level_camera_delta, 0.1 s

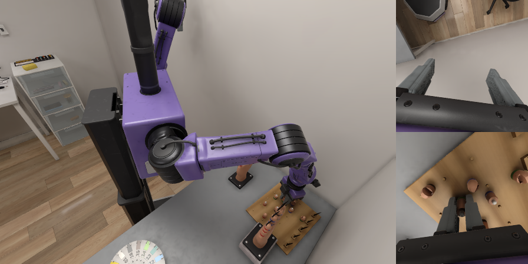R 409 788 428, 0 100 0, 19 0 -98, 17. L -103 218 1080, 0 100 0, -28 0 96, 94. Base. Camera 816, 1 66 75, 100 -1 0

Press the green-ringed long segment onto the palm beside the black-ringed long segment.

R499491501500500500483 L500500500 B500500500
